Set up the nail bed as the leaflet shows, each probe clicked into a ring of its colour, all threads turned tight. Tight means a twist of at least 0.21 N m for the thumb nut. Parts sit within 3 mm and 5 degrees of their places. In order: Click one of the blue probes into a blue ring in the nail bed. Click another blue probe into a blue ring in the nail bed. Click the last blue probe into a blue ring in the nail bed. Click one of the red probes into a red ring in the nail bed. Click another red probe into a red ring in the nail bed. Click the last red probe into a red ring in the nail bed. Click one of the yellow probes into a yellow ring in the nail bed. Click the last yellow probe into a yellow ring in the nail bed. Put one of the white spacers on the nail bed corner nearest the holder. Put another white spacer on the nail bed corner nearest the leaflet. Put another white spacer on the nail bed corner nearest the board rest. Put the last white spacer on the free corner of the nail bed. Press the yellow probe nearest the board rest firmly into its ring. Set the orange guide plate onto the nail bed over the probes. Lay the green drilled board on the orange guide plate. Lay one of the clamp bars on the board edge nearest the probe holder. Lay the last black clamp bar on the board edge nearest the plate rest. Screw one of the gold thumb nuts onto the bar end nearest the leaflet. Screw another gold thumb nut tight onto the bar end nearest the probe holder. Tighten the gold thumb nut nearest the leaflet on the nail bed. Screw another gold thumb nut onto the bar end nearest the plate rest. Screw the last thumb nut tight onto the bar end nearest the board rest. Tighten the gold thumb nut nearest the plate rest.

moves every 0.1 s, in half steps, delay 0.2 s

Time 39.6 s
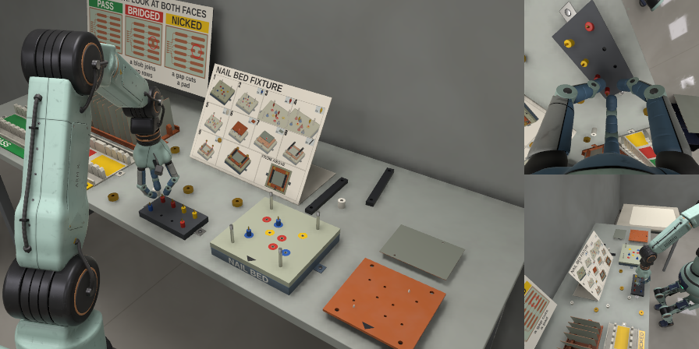C534 R423692518500600500401500515021t500481647i515509646m484509646e417577448

R490528503
R500516500
R502504500
hold
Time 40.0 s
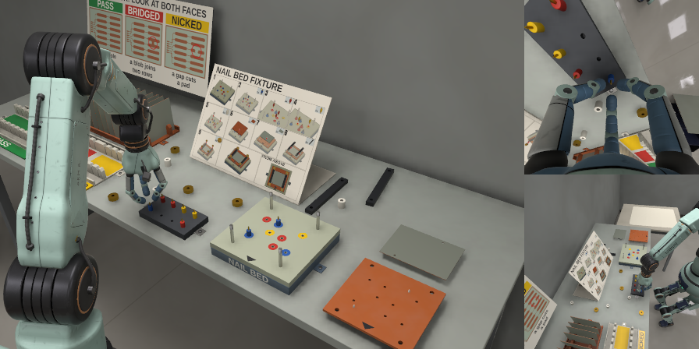C534 R417698519500600500401500515021t500481647i515509646m484509646e414579453

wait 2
R500508500
R500518500
R502526500500500498500
R502530498
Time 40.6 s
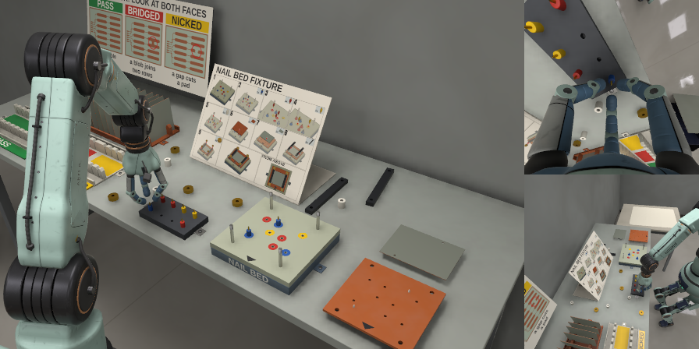C534 R417699520499600500401499515021t500481647i515509646m484509646e415580453

R500526498
R500520498
R500510500
hold
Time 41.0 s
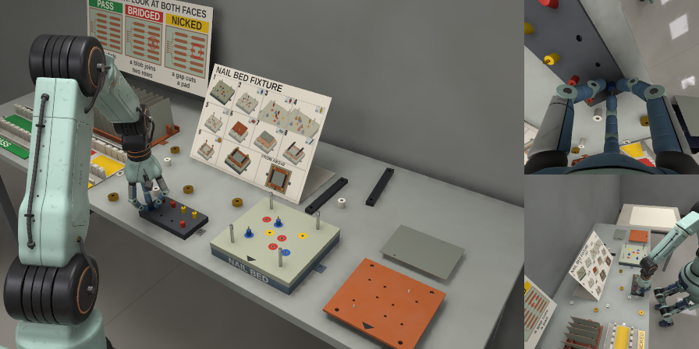C534 R417705519500600500401500515021t500481647i515509646m484509646e415582456

hold
Rt500506500i496498501m503498501
hold
Rt500506499i496498500m504498500
Rt500506500i495497500m505497500
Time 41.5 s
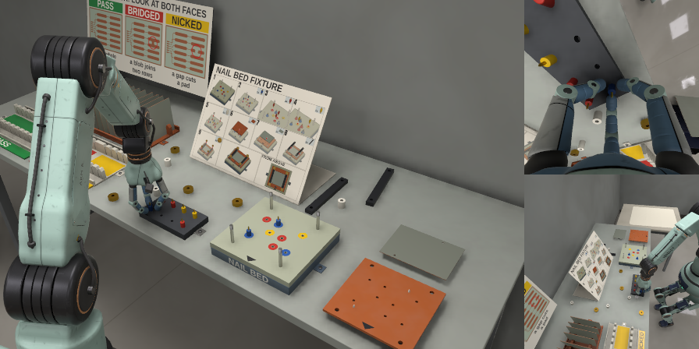C534 R417706519500600500401500515020t500482647i515508646m484509646e415582457

Rt500506500i495497500m505497500
Rt500501500i497498500m503499500
Rt500504497i494497496m506497496
Rt500508494i489494492m511494492
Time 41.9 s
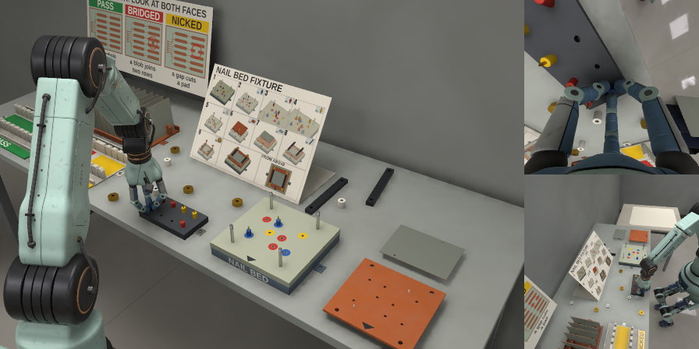C534 R417706519500600500401500515009t500489648i511506648m488507648e415582457

R500500500t500511493i485492490m514492490
R500488500i486492491
R502472500t500510495m513492492
R509454495498502500500
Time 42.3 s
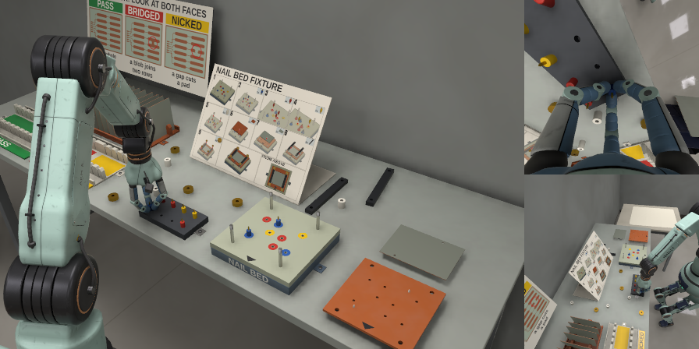C534 R417706519500600500401500515007t500490646i510506646m489506646e415582457

R522442487m513493493
R550450472
R576464457
R589478451
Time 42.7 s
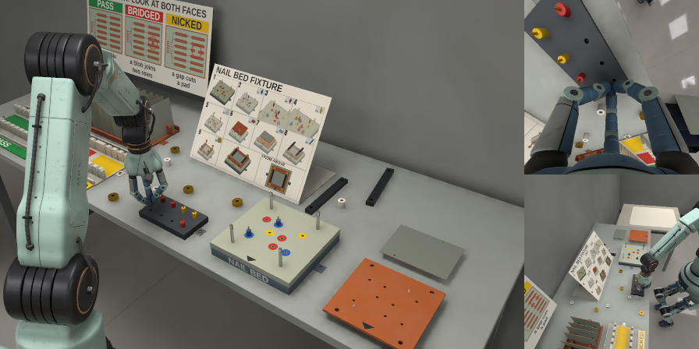C534 R420697518500600500401500516007t500490646i510505646m489506646e415579451

R587484450
R589486449
R587488448
R589488451
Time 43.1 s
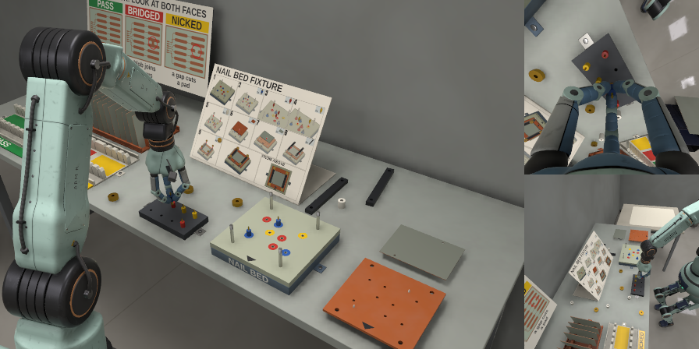C534 R437691508500600500401500516007t500490646i510505646m489506646e419574442

R589488451
R589486449
R589486449
R589486451
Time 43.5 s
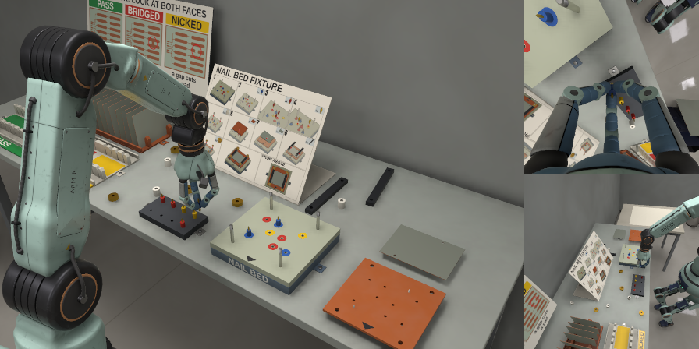C534 R456688497500600500401500516007t500490646i510505646m489506646e422573437

R587488452498502498500
R587488450
R589488449
R589488451500500500500
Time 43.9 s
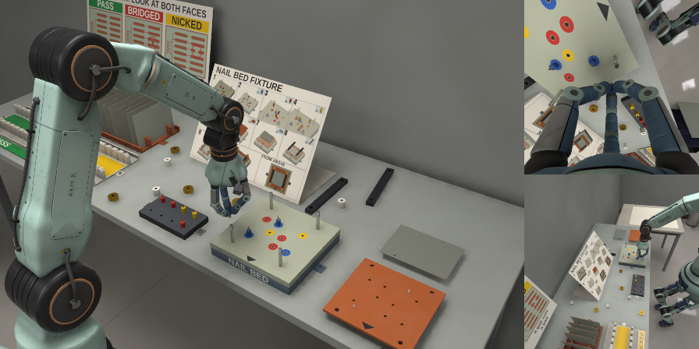C534 R476685486500600500401500516007t500490646i510505646m489506646e426572434

R587492452
R585508452
R576526457
R545544475
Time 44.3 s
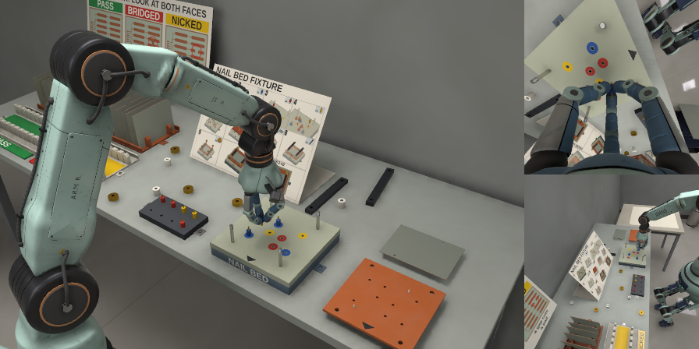C534 R495683475499600500401499517007t500490646i510505646m489506646e434574434

R515552492
R500544500
R498530500
R498514500
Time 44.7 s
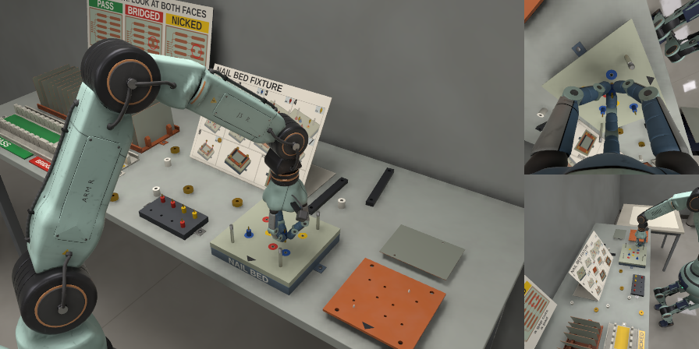C534 R506691469499600500401499517007t500490646i510505646m489506646e442579436

R500504500
hold
hold
hold
hold
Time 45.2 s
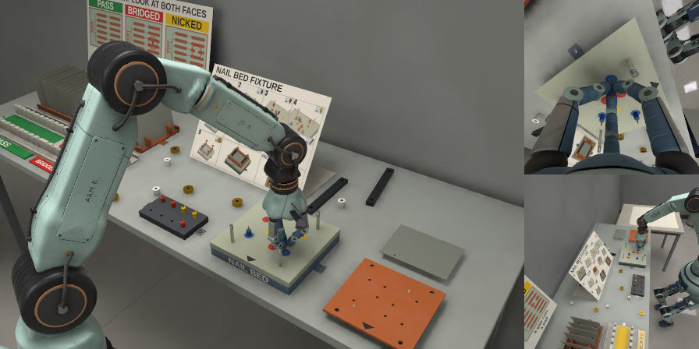C534 R506695469500600500401500517007t500490646i510505646m489506646e444580437

hold
R500506500t500514492i481490487m519489488
R502510500500502502500t500515492i480489486m520488487
R502514502t500515491m520488486
R502516500500500502500i480489486
R500518500
R500518500
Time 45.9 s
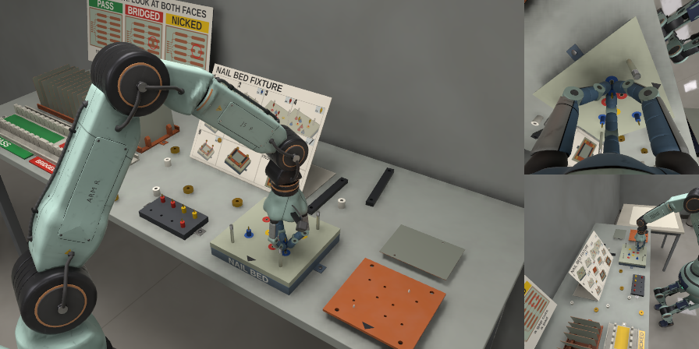C534 R506697469499600500402499518006t500490646i509505646m489506646e445581438

R500520500
R500524500
R498526500
R498528500
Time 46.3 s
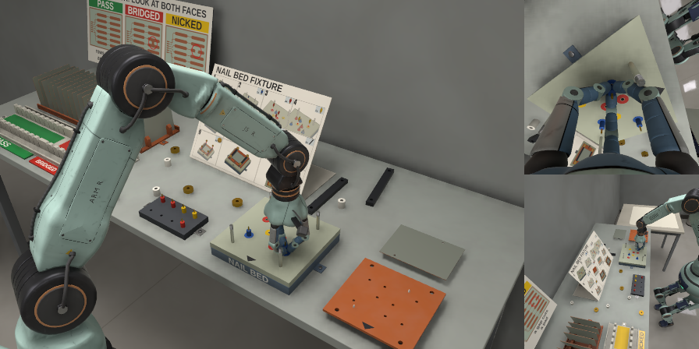C534 R506700469499600500401499517006t500490645i509505646m489506646e447582438

R500518502
R500512502
R500504502
R500498500
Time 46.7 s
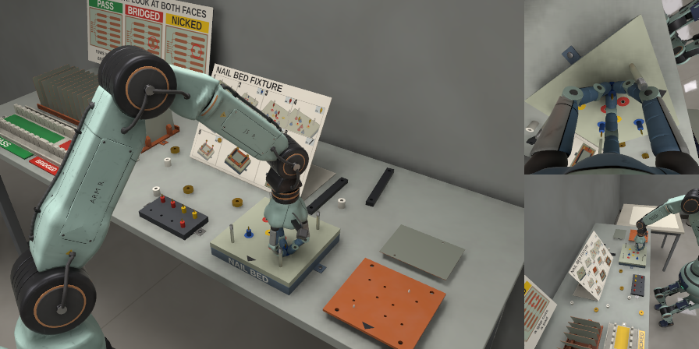C534 R506701469499600500402499517006t500491645i509505645m490506645e447582439

R500496500
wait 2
Rt500508496i489494494m511494494
R500498502t500499500i499500500m501500500
Rt500498500i502501500m498501500
R500500500t500496500i503502500m496502500
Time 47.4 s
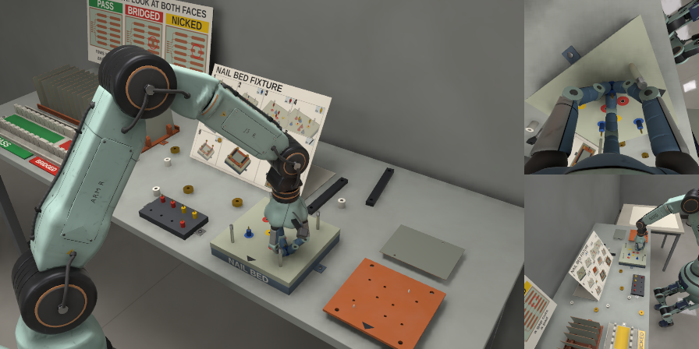C534 R506701469499600500402499517007t500490645i510505646m489506646e447582439

Ri503502499
hold
Rt500497500i502501500
Ri502501501
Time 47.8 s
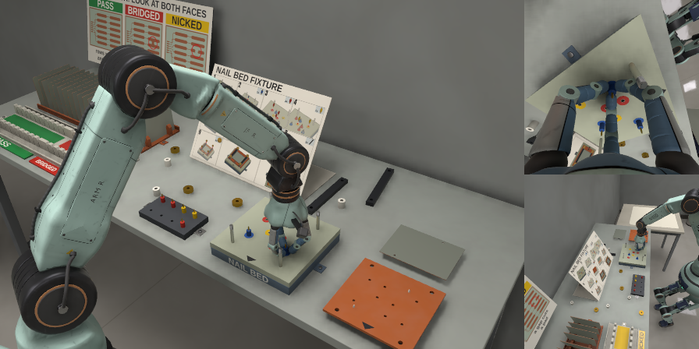C534 R506701469499600500402499517014t500486646i513507646m486508646e447582439

R500494500t500497501m499501501
R500484500i501501501
R498466502
R493446505t500499500i501501500
R477448523
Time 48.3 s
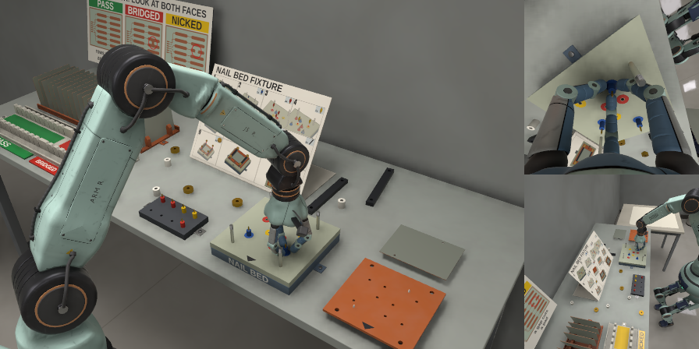C534 R506699469499600500402499517019t500483646i515508646m485508647e446582438

R453470551
R437492569
R431502572500502500500
R427508569
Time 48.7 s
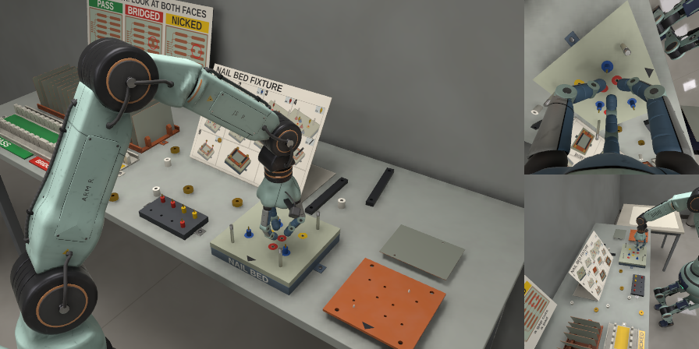C534 R501690474499600500402499517020t500482646i516509646m484509647e440578437

R424510563
R416510556
R412508545502500498500
R407508535
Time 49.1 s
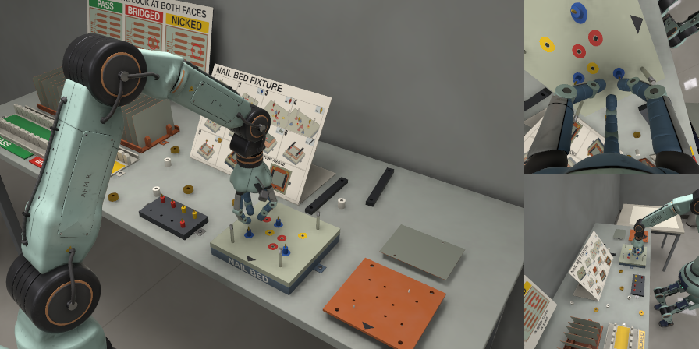C534 R485691489499600499402499518021t500482646i516509646m484509647e434578441

R404508528
R404508522
R401510518
R407510517500502502500
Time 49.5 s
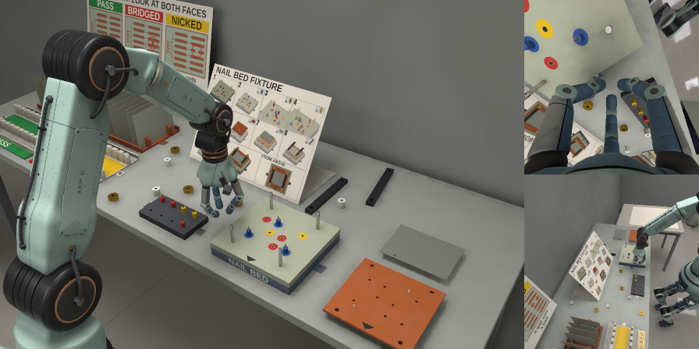C534 R465693498501600500402501518021t500482646i516509646m484509647e427576441

R418510514
R442516509
R473524503
R496522501
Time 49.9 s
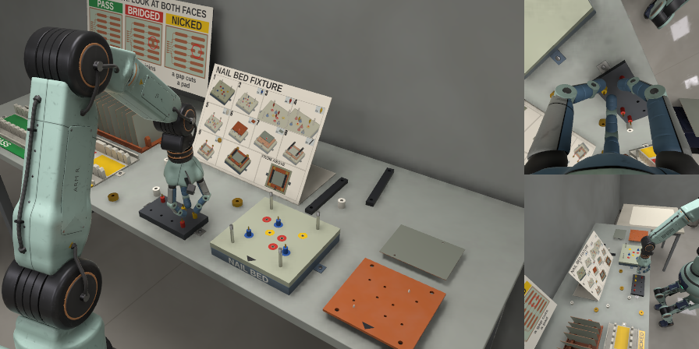C534 R445695502500600500402501519021t500482646i516509646m484509647e421574441

hold
hold
hold
R500500500
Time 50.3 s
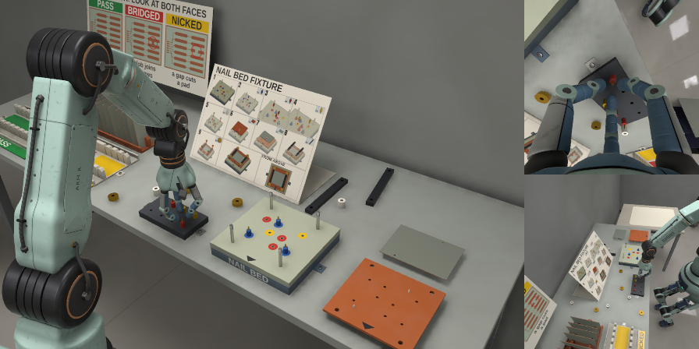C534 R441699502500600500402500519021t500482646i516509646m484509647e421575444

hold
hold
R498508498
R499516496
R499522496500498498500
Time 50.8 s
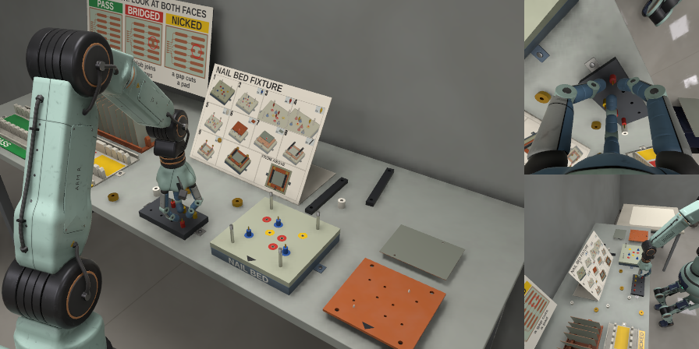C534 R441699502500600500402500519021t500482646i516509646m484509647e421575444

R499528496
R498524498
R500518500
R500510500
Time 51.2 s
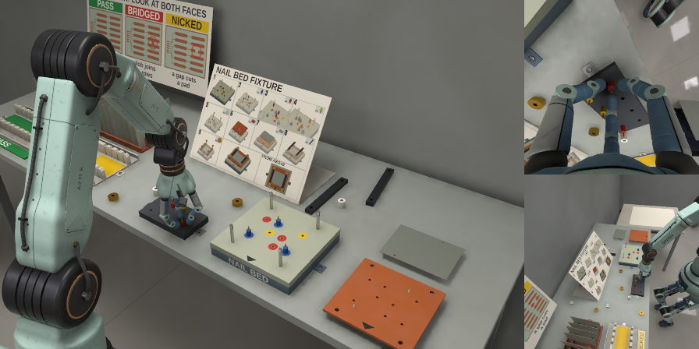C534 R441704501501600500402501518021t500482646i516509646m484509647e422577446

hold
hold
Rt500504500i496498500m505497500
hold
Rt500504500i496498500
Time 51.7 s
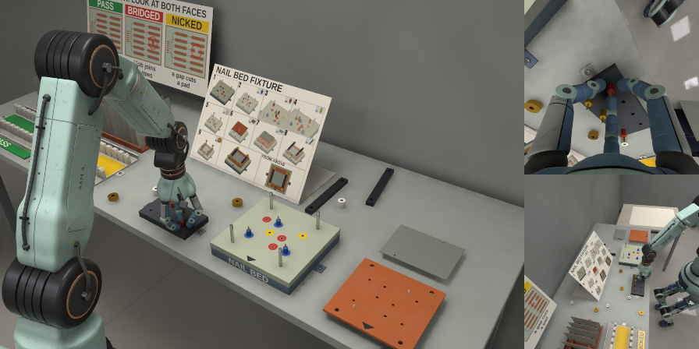C534 R441706501501600500402501518021t500482646i516509646m484509647e422577447

Rt500504500i496497500m505497499
Rt500504500i496497500m505497499
Rt500502500i496497500m503499500
Rt500502499i497498498m504498498
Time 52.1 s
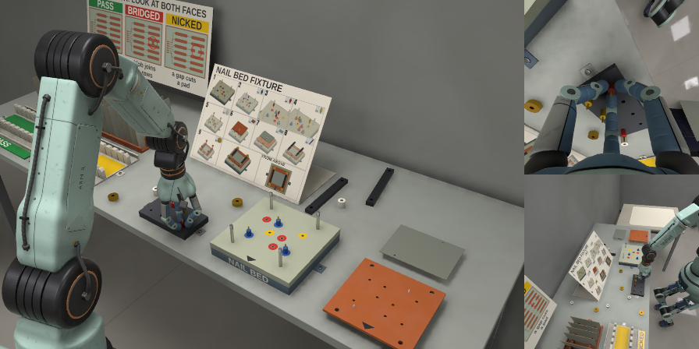C534 R441706501501600500402501518010t500486647i512507647m489506647e422577447

Rt500506497i492496495m509495495
Rt500510495i488493492m513493492
Rt500508496i491495494m510494494
R500498500i491495495
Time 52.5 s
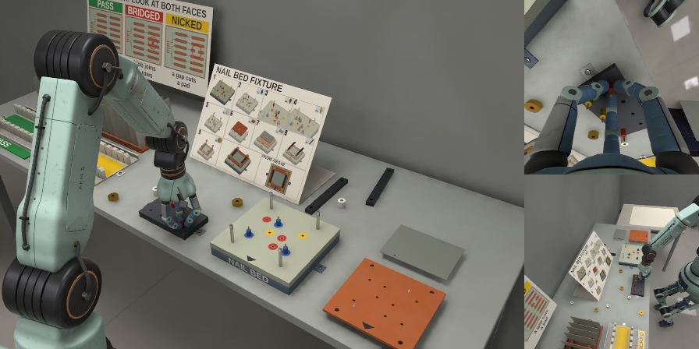C534 R441706501501600500402501518008t500487647i510506647m491505647e422577447

R500488500
R504474500
R520462499
R541456497
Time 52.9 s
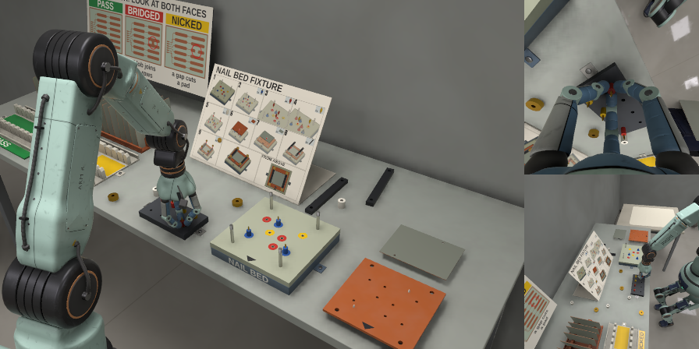C534 R441704501501600500402501518007t500488646i510506646m491505647e422577447

R567466498
R589478499
R599484498
R603486497
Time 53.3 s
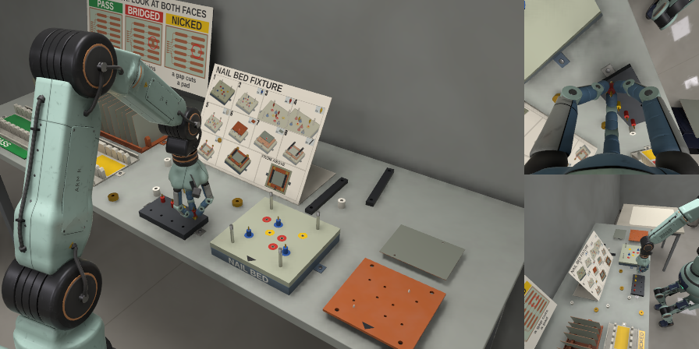C534 R452696501500600500402500518007t500488646i510506646m491505647e423575443

R601488497
R601490497t500508496i489494494m511493493
R601488497t500507496i491495495m509494494
R595490498t500508496i490494494m510493493
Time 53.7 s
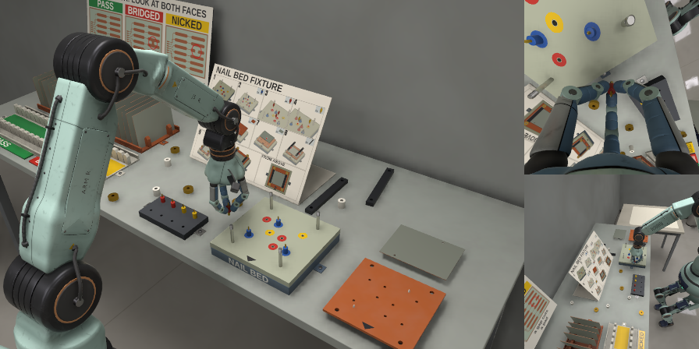C534 R474693500500600500402500518007t500488646i510506646m491505647e430578444

R577496498t500507496i491495495m509494494
R555504499t500509496i490494494m511493493
R528514500i489494494
R508520501
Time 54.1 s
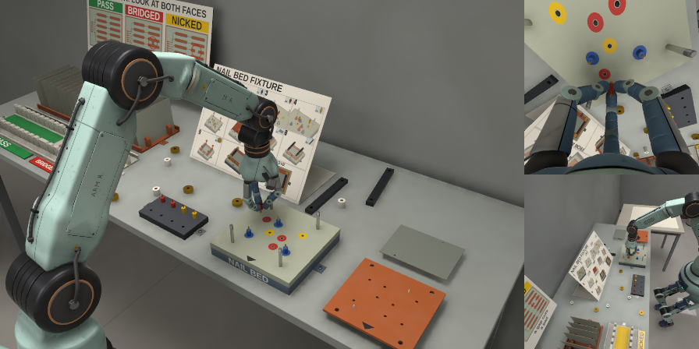C534 R493692500500600500402500518007t500488646i510506646m491505646e439583447

R500514500
Rt500509495
hold
hold
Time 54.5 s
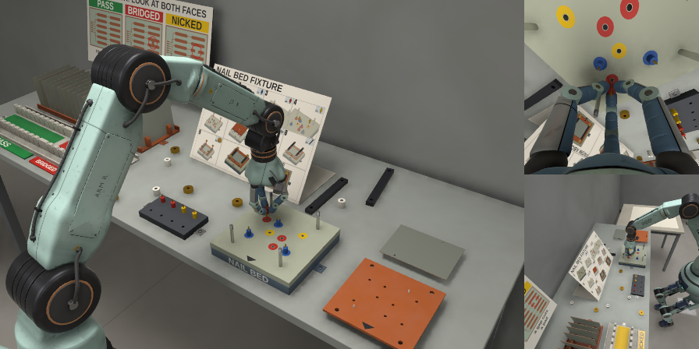C534 R495695499500600500402500518007t500488646i510506646m491505646e442585449

hold
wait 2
R498504502t500513493i484490490m517489489
R498510502t500514493i483489489m518489488
R498514502t500514492i483489488m518489487
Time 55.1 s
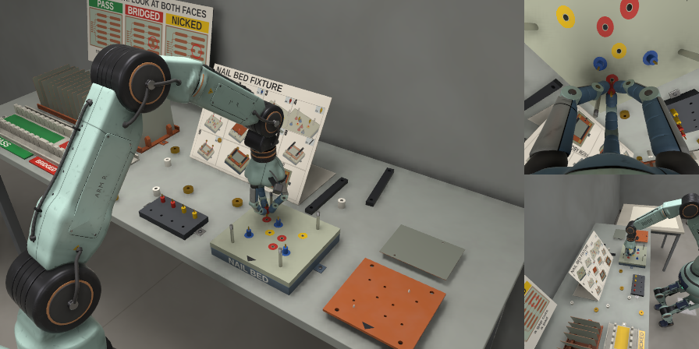C534 R495695500501600500402501518007t500488646i510506646m491505646e442585448

R498516500t500511494i487492492m514491491
R500516500
R500518500
R500520500
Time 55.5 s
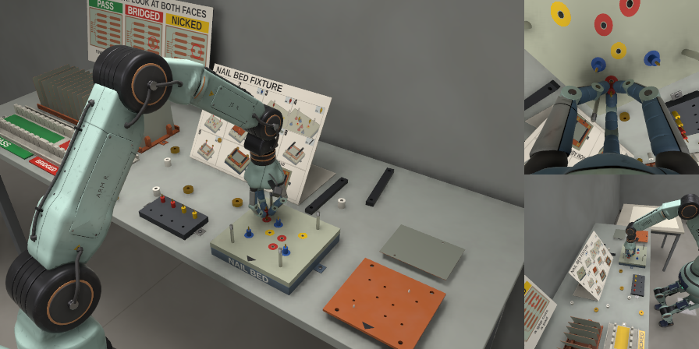C534 R495698500501600500402501518006t500488646i510505646m491505646e443586449

R500522500t500513493i485491490m516490489
R498524500t500514493i483490489m518489488
R498526500t500516491i481489487m520488486
R500516500m520489486
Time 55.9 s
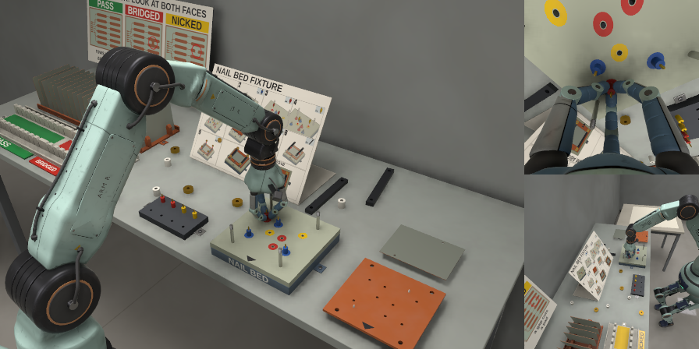C534 R495700500501600500402501518006t500488646i510505646m491505646e444587450

R500512500i480489487
R500504500
R500496500
R500496500
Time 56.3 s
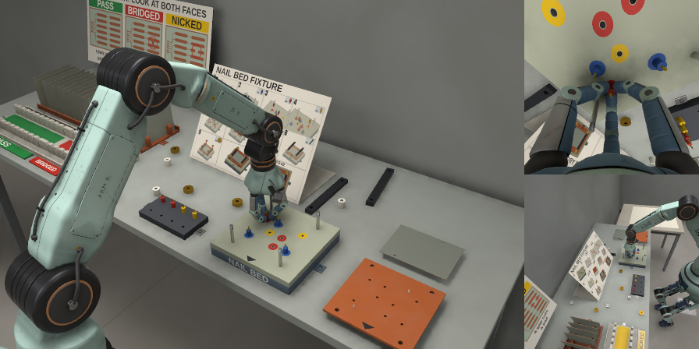C534 R495701500501600500402501518006t500488645i510505645m492505645e444587451

Rt500513494i483490489m517490489
Rt500515492i481489487m519489487
Ri480488486m520488485
Rt500512494i485491490m516491490
Rt500504498i495497497m506497497
Rt500499500i501501500m499501500
Rt500497500i503502500m497502500
Rt500495500i504502500m496502500
hold
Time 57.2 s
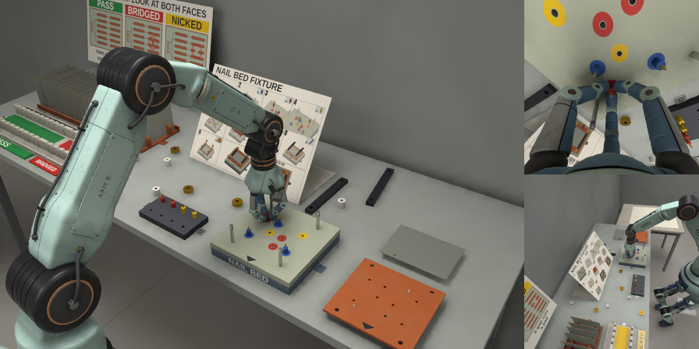C534 R495701500501600500402501518008t500487646i511506646m491505646e444587450

Rt500498500m496502500
hold
Rt500499500i501501500m497502500
R500492500
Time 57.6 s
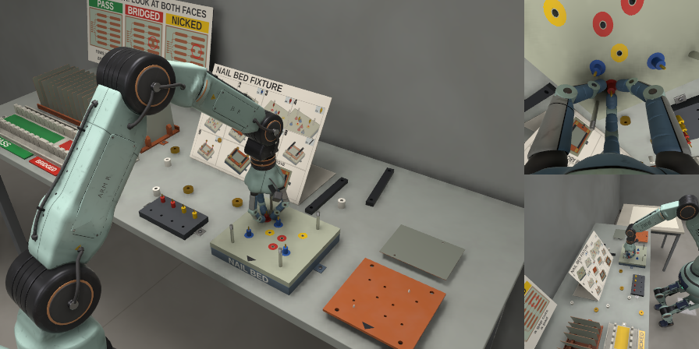C534 R495700500501600500402501518017t500483646i514508646m487507646e444587450

R498480500
R488466502
R473458509
R445468521500502500500
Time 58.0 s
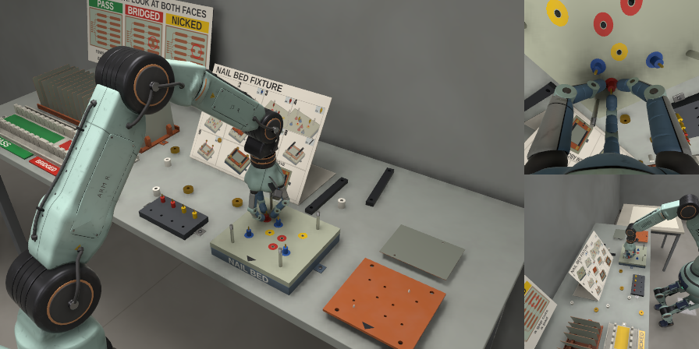C534 R495698500501600500402501518020t500482646i515509646m484509646e443586450

R420488530
R407500535
R405504534
R405504534
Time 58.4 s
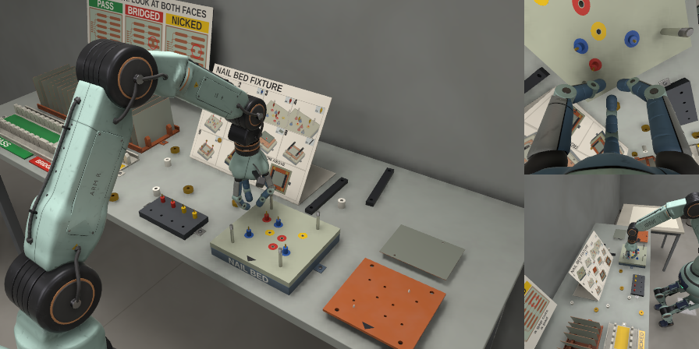C534 R483692504501600500402501519020t500482646i515509646m484509646e436582448

R405504536
R403504536500500502500
R407504535
R405506534
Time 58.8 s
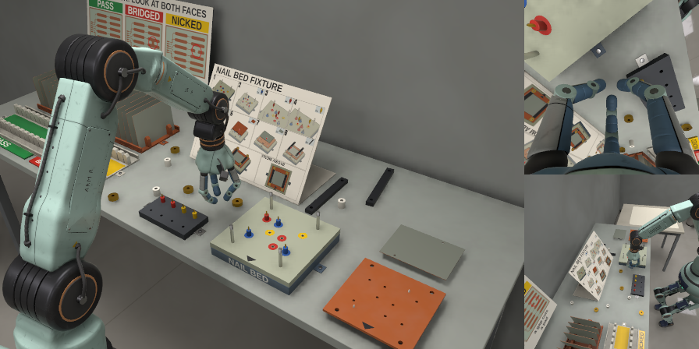C534 R462693512501600500402501519021t500482646i515509646m484509646e428580449

R407506533
R414508530
R430510526502500502500
R460518517
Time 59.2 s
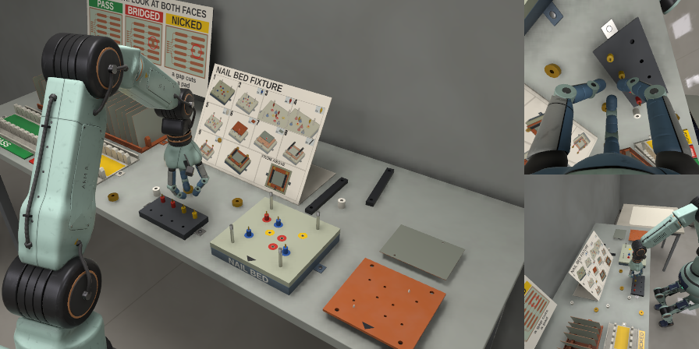C534 R442694519501600500402501519021t500482646i515509646m484509646e422580452

R485524506
R500516500
hold
hold
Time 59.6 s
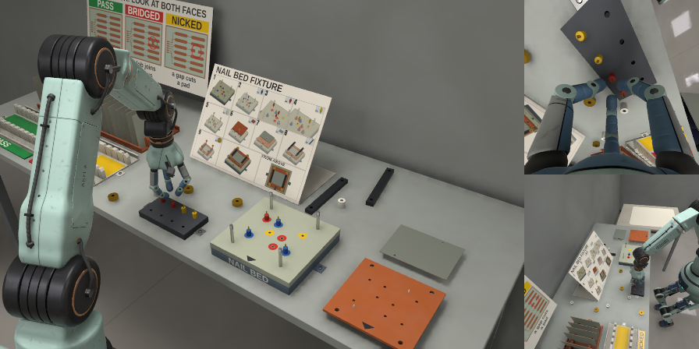C534 R432698523500600500402500519021t500482646i515509646m484509646e419582455

hold
hold
R500508498
R500518496
R500526496
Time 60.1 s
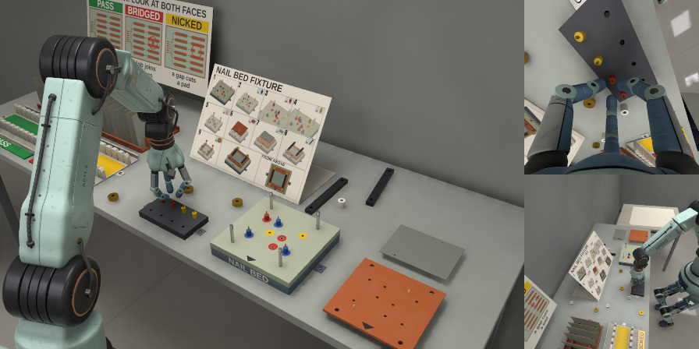C534 R432699523500600500402500519021t500482646i515509646m484509646e419582455

R500528498498498500500
R500524500
R500518500
R500510498
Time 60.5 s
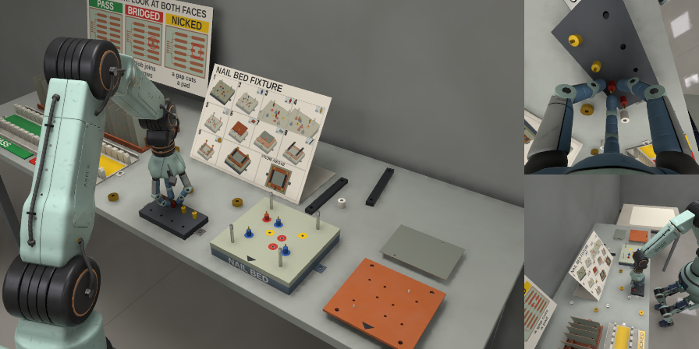C534 R432704522500600499402500518021t500482646i515509646m484509646e420584458

hold
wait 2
Rt500504500i497498500m504498500
hold
Rm504498500
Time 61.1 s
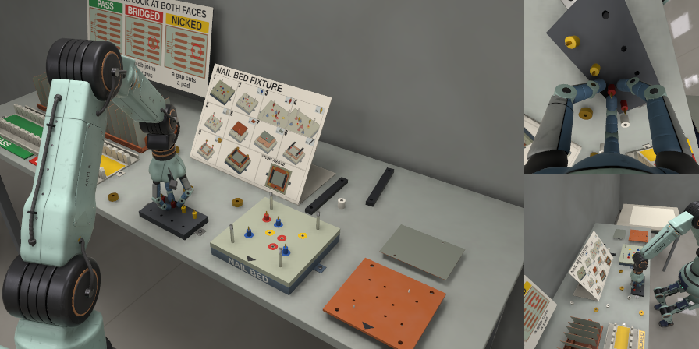C534 R432706522500600499402500518021t500482646i515509646m484509646e420585459

Rt500504500i496498500m504497500
Rt500504500m504497500
Rt500504500i497498500m504497500
Rt500500499i499499500m502499499
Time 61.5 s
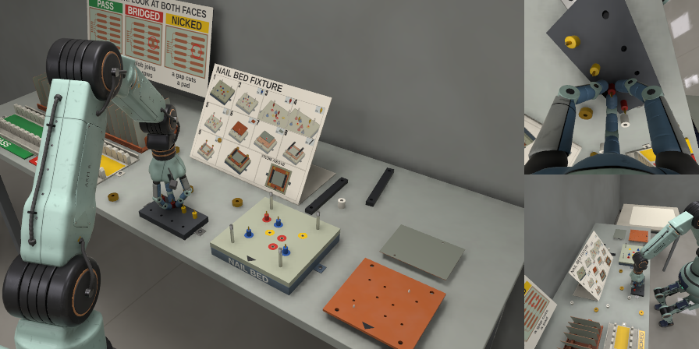C534 R432706522500600499402500518012t500486646i512507646m488507647e420585459

Rt500504498i494497497m506496496
Rt500508495i489494493m511493492
Rt500510495i487492492m513492492
R500494500
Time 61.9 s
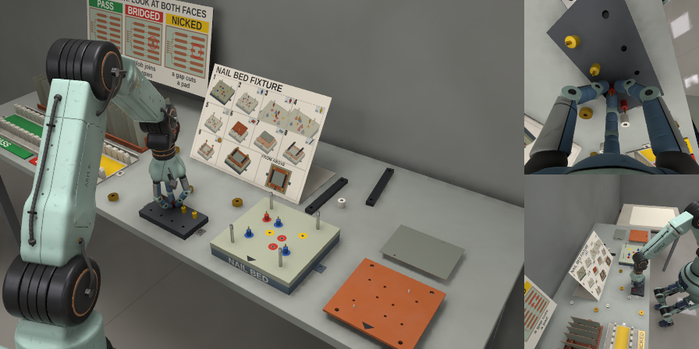C534 R432706522500600499402500518009t500487646i511506647m490506647e420585459

R500480500i488493493m512493493
R502458500
R504436497t500508496i490495494m510494494
R524432483t500506498i492496496m508495496
